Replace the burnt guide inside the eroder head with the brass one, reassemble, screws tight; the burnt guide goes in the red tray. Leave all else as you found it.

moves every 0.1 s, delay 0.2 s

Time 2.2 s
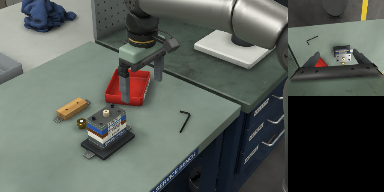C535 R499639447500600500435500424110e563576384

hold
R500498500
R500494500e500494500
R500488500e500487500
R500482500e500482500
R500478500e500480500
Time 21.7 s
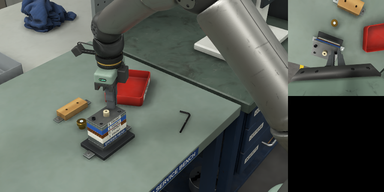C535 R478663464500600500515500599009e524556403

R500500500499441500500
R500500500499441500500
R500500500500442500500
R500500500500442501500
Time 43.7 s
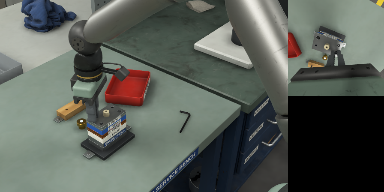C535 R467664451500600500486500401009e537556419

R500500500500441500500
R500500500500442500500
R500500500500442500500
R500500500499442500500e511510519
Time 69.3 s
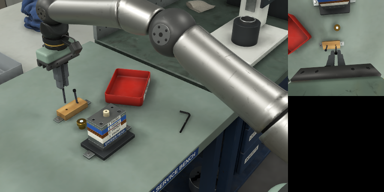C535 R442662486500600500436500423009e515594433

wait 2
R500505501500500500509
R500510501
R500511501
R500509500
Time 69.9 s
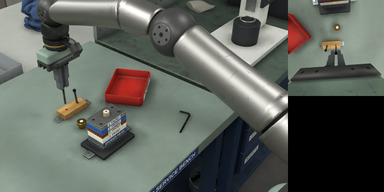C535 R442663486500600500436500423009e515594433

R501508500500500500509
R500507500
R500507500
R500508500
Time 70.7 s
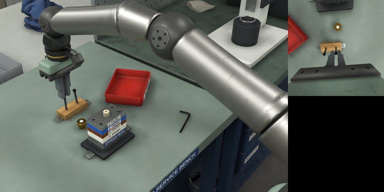C535 R442671486500600500436500423010e514596434

hold
R500500500500500500510
hold
hold
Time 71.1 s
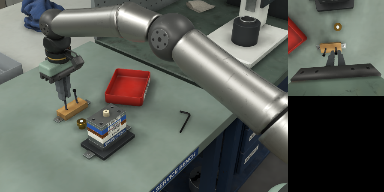C535 R442672486500600500436500423010e514597434

hold
hold
hold
hold
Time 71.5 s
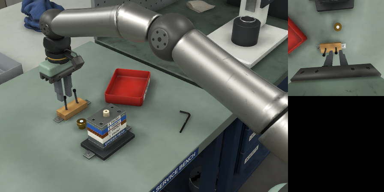C535 R442672486500600500436500423020e514597434

hold
R500488500
R501476499500500500508
R506469494
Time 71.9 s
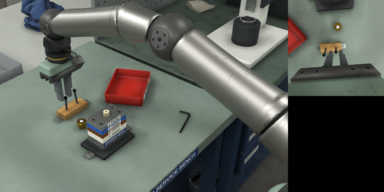C535 R442672486500600500436500423020e514597434

R512469489500500500524
R522479480
R532493471500501499522e531449490
R537499466
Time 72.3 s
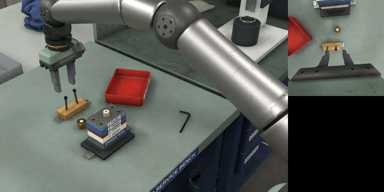C535 R445660484500600500436500423051e518587432

R538500465500500500522
R538500464499500500500
R538501465499500499514
R532506471
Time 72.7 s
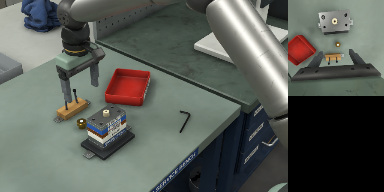C535 R460658470500600501435501424094e532565426

R525513477
R514519488499501500500
R505523496
R500521499
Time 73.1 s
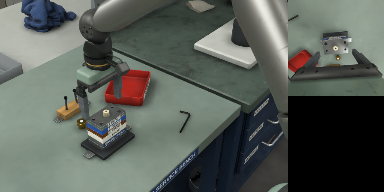C535 R474660457500600500435501424108e540554419

R500516500
R500509500
hold
hold
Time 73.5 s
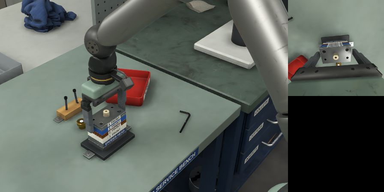C535 R475669456500600500435500424108e539556421

R500499500500500500467
hold
hold
hold
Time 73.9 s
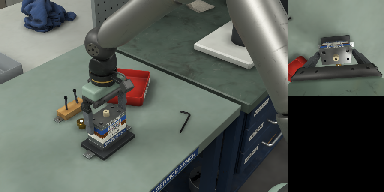C535 R475670456500600500435500424094e538557421

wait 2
R500495500
R500490500
R500485501
R500483501
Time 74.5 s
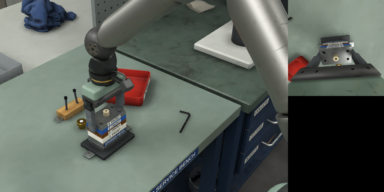C535 R475669456500600500435500424092e538557421

R499482500
R499484500
R500491500
hold
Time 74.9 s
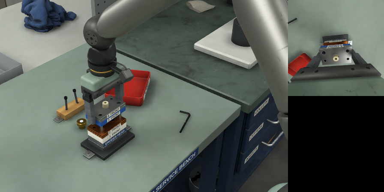C535 R475662456500600500435500424092e540554419

hold
R509499491
R520499482
R529497473
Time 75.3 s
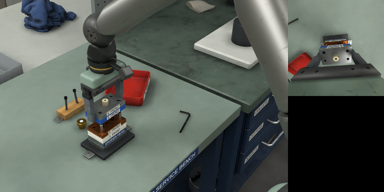C535 R475661456500600500435500424092e541553418

R535499468
R536506468e520484482
R532515472
R520528481
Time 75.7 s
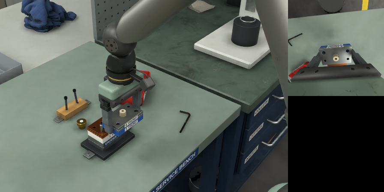C535 R489662443500600500435500424092e548546410

R509537491
R502540498
R501537500
R500527499
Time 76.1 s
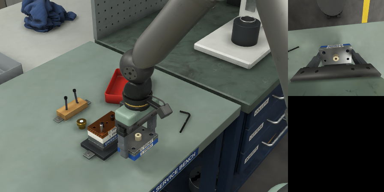C535 R496676436500600500435500424092e548546410

R500516499
R501506500
R500502500500500500516
hold
